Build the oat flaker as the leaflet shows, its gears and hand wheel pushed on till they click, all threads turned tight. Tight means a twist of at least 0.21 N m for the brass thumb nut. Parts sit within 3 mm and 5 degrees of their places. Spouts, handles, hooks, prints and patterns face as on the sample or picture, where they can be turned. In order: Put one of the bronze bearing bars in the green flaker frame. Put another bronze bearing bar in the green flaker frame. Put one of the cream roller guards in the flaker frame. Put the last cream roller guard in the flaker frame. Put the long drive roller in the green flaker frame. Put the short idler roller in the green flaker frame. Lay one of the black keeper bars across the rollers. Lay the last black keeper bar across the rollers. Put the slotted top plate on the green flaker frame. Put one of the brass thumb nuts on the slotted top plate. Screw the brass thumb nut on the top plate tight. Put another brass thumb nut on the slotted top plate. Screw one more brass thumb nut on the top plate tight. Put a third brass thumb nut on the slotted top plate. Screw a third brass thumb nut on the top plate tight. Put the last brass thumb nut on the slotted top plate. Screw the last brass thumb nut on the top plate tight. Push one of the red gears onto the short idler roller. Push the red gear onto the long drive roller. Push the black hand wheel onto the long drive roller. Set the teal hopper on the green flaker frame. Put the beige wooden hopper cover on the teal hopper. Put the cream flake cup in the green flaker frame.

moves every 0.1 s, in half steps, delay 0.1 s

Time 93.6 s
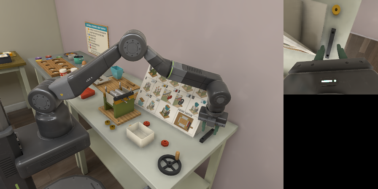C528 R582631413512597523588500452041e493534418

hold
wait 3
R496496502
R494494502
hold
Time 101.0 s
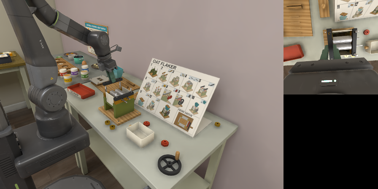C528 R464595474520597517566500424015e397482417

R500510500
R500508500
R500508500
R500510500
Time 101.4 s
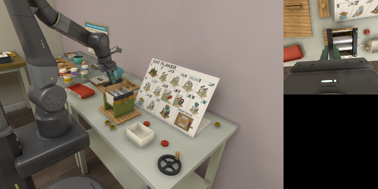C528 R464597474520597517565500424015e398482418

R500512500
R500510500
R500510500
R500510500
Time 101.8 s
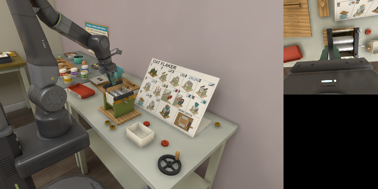C528 R464600474520597517565500424015e399482420

R500508500
R500508500
R500510500
R500500500
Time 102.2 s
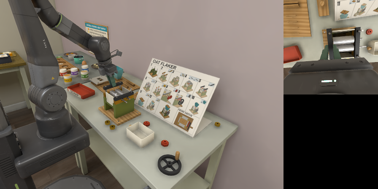C528 R464601474520597517565500424015e400482421

hold
hold
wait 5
R500502502
hold
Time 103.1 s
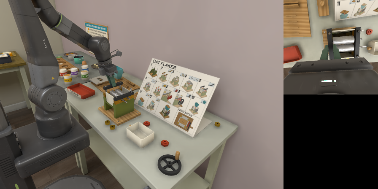C528 R464601474520597517565500424015e400482421

R498502500
R498502498
R500502496
R502502498
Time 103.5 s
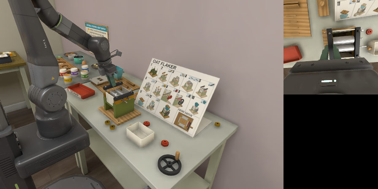C528 R464602474520596517565500424015e400482421

R504500500
R504498502
R502498502
R500498504
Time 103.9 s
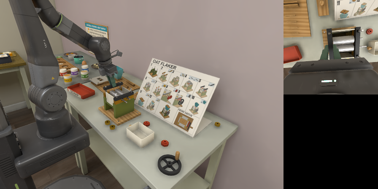C528 R464602474520597516565500424015e400482421

hold
R498500502
R498500500
R498500498
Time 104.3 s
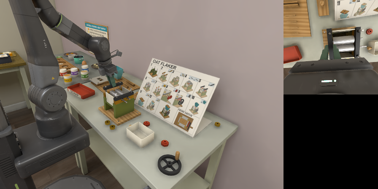C528 R464602474520597517565500424015e400482421

R500500498
hold
R502500502
R502504502
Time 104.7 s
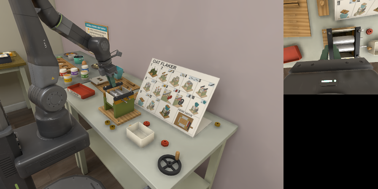C528 R464602474520597517565500424015e400482421

R500508500
R500510500
R500510500
R500510500
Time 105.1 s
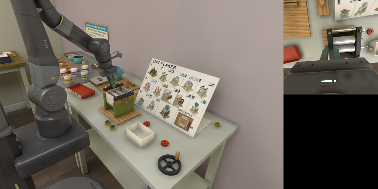C528 R464604474520597517565500424015e401482423

R500508500
R500508500
R500510500
R500510500
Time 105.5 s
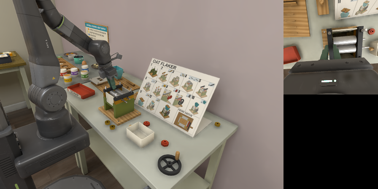C528 R464606474520597517565500424015e403482425

R500508500
R500506500
hold
hold
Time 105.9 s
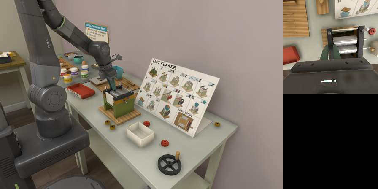C528 R464607474520597517565500424015e403482425

R500504500
R502502502
R500502502
hold
R500502500
R500502498
R502502498
R504502498
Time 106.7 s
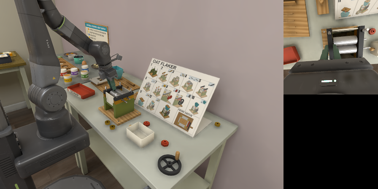C528 R464607474520597517565500424015e403482425

hold
R504502502
hold
R502502504
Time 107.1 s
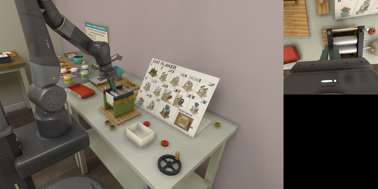C528 R464607474520597517565500424015e404482426

R500502504
R498502502
R498502500
R500502498
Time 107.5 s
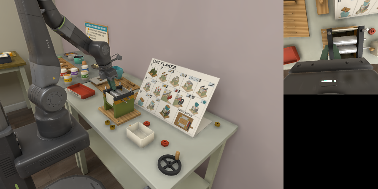C528 R464607474520597517565500424015e403482425

hold
R502502500
hold
R502504500
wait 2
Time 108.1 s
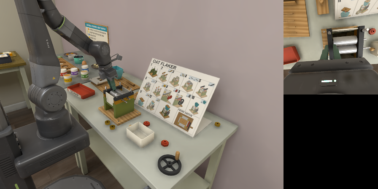C528 R464607474520597517565500424015e403482425

R502504502
R502502502
hold
R500502502
R500502500500498500500
hold
R502502498
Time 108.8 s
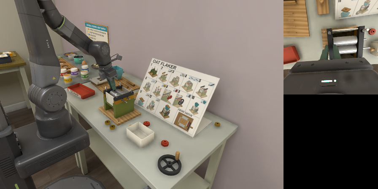C528 R464607474520597517566500425015e403482425

R504502498
R504502500
R506502502500502500500
R504502504
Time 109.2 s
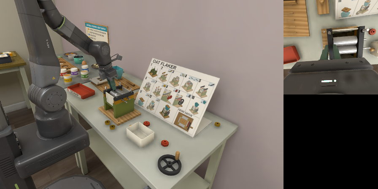C528 R464607474519597517565500424015e404482426

R502502506
R500502504500502498500
R498502502
R498502500
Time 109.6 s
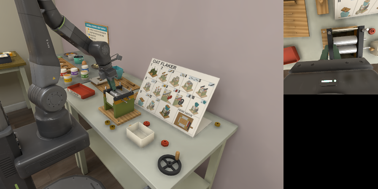C528 R464607474521597516565499424015e403482425

R500502498
R502502496
R504502498
R506502500500498500500
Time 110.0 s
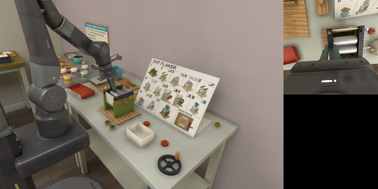C528 R464607474520597516565499424015e403482425

R504502502
R502500502500500500500
hold
hold
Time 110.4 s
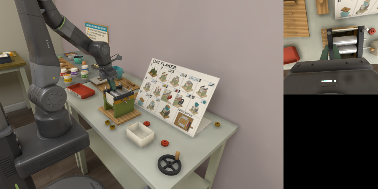C528 R464607474520597516565500424015e403482425

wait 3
R502500504500498500510
R504500504500498500509
R504500504
hold
hold
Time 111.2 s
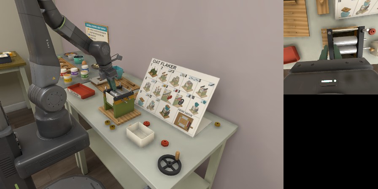C528 R464607474520597517566500424025e404482426

hold
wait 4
R500502500
R502502500
hold
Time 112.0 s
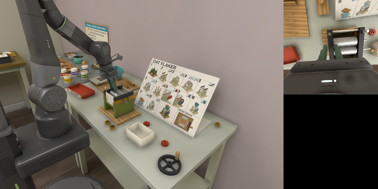C528 R464607474520597517566500425024e404482426

hold
R500498498
R500488498
R498476502
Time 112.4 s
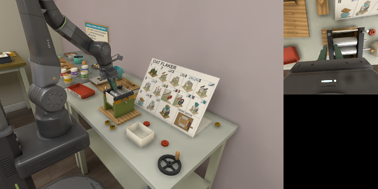C528 R465606474520597516566500425024e403482425

R493470516
R488470531500500502524
R478480557498500504500
R469492580496500504500
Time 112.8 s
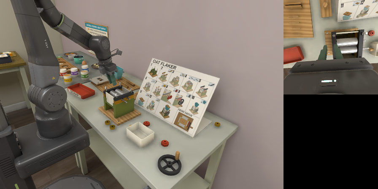C528 R462600481519597516566500425024e402482424

R464504594496498506500
R462512598496498506500
R462518598496498508500
R462520596496498508500
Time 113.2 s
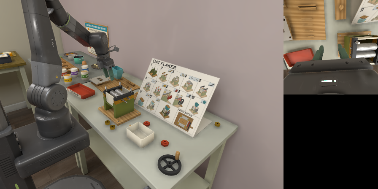C528 R454602503514598512566499425048e407484438

R462522596494500508500
R462526596494500508500
R462528594495498510500
R464528592495498510500
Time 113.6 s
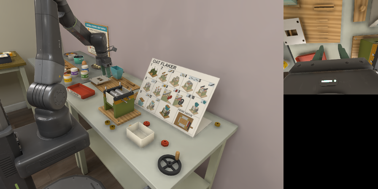C528 R445608524509599507567499426048e409489458

R464532590496498508500
R464536590496498508500
R465538588496500506500
R467542584496500506500
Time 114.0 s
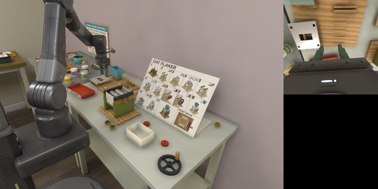C528 R437616545503600502567499426048e409498477

R472546572498498506500
R479548555500498504500
R488538527
R496528508
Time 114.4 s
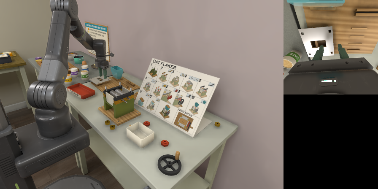C528 R433626557500600500568500427048e408507491

hold
R500502498
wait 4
R500498496
R500496494
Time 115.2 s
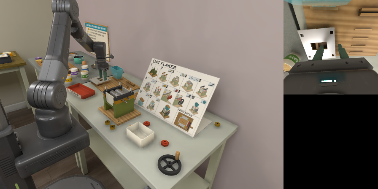C528 R433628557500600501568500427048e408508492

hold
hold
hold
R498512498500502500500
R498524498
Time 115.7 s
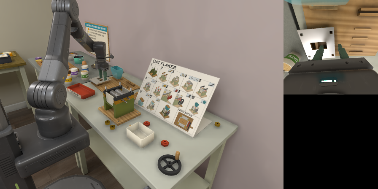C528 R433629557500600501568500426048e409509492

R500524498
R500520496
R500510496
hold
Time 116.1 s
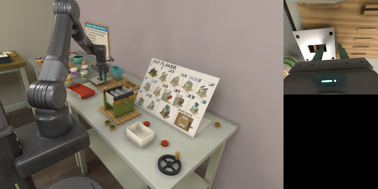C528 R433634557500600500568500426048e409511494

hold
R500498498500500500460
R500498498500500500460
R500498498500500500460
hold
R500498496500500500471
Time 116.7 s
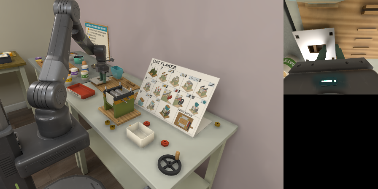C528 R433634557500600500568500426030e409511494

hold
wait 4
R498488498
R500474494
R507456478
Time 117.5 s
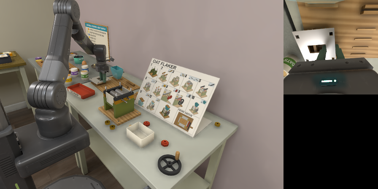C528 R433632557501600500568500426030e409509493

R515444459
R522442435
R529446418500502502500
R534448410
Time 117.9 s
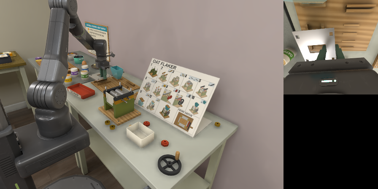C528 R437620544500600500567500426030e410500480

R534448410
R534446410
R536448410
R540452410500502500500
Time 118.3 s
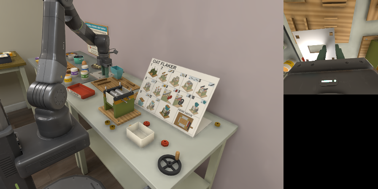C528 R445609524500600500567500426030e411490462

R542454410
R542458408
R544462407
R546466407500502500500
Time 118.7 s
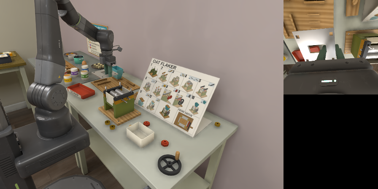C528 R454600504500600500566500425030e411485445

R546470407
R546476407
R548480405500502498500
R548482405
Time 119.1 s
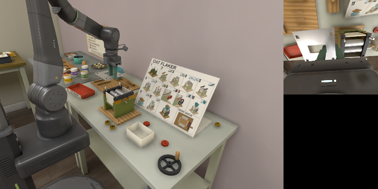C528 R465595484500600501565500424030e408483432

R550486405
R550492407
R548498411
R539504424
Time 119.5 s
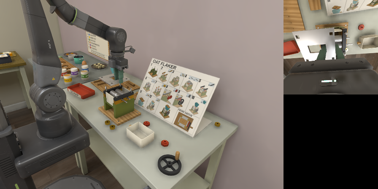C528 R475593463500600501565500424030e407482427

R530508444
R516514471
R507518490
R500512498
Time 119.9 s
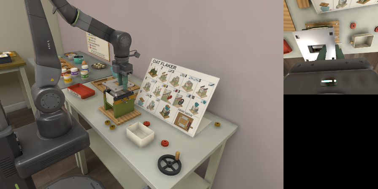C528 R479597455501600500565500424030e410483428

R500502500
hold
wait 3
R498498502
R498500504
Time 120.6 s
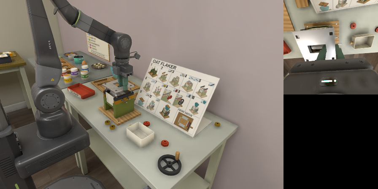C528 R479597455501600500565500424030e410483428

hold
R500498500
hold
hold
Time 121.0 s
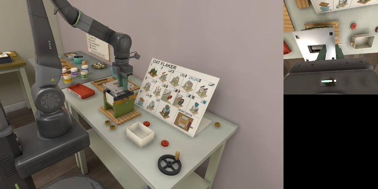C528 R479597456501600500565500424030e410483428

hold
R498500500502502500500
R498504500
R498506498
R498508500
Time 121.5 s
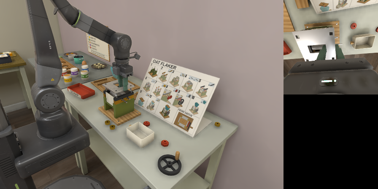C528 R479598456501600501564500424030e411483428

R500508500
R500508500
R498508500
R498508500
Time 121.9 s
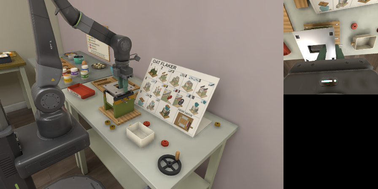C528 R479601456501600501564500424030e412483429

R498506500
R498506500
R498508500
R500508500
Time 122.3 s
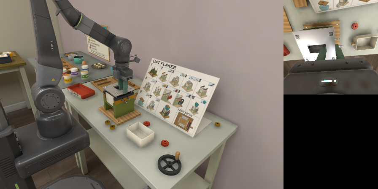C528 R479603456501600501564500424030e413483430

R500506500
R500506500
R498508500
R498506500
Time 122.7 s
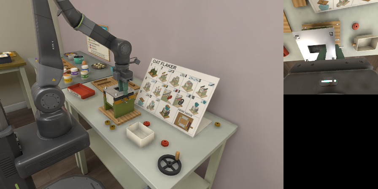C528 R479605456501600501564500424030e415484431

hold
hold
R498500500500500500510
R498500500500500500508
hold
